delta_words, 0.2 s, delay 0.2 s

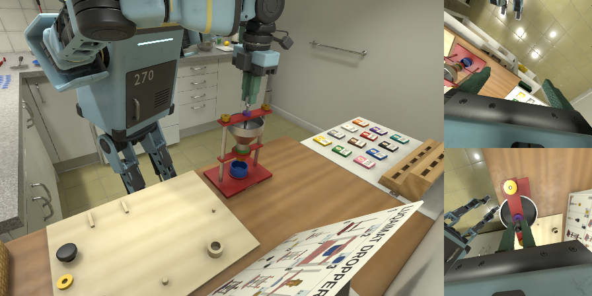R 85 216 564, 0 100 0, 60 1 -80, 15. L 106 139 889, 0 100 0, 49 0 87, 110. Base. Camera 488, 4 56 83, 100 -6 0

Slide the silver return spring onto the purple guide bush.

R left 1 down 11 tipaway 0 close 7 L right 0
